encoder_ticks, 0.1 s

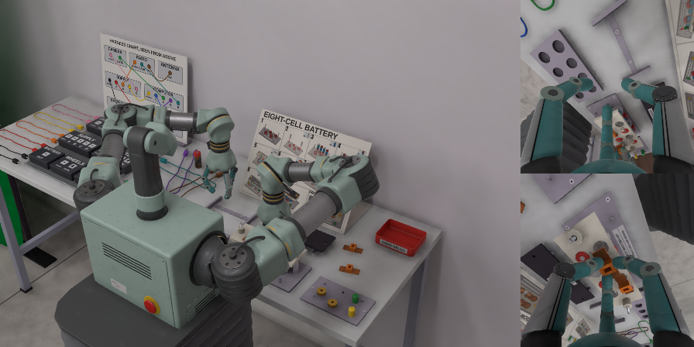R joints 104 17 -112 110 -107 82 126, 427 -35 109, 0 0 -100, -51 86 0, 19, tips 0 -15 146, 15 9 146, -17 10 146. L joints 97 41 -98 98 -118 103 24, 516 223 140, 0 0 -100, 100 0 0, 49, tips 0 32 147, 28 -16 146, -28 -16 146. Torso joints 344. Base. Camera -717 -860 1263, 67 51 -55, 59 -81 -3
3230,2243,778,3304,835,2981,3478,19,0,-15,146,15,9,146,-17,10,146,3148,2519,932,3165,706,3224,2317,49,0,32,147,28,-16,146,-28,-16,146,344,0,0,2048

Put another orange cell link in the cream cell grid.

3230,2241,776,3298,842,2987,3468,4,0,-10,143,11,6,144,-13,4,144,3148,2519,932,3165,706,3224,2317,49,0,32,147,28,-16,147,-28,-17,147,344,0,0,2048
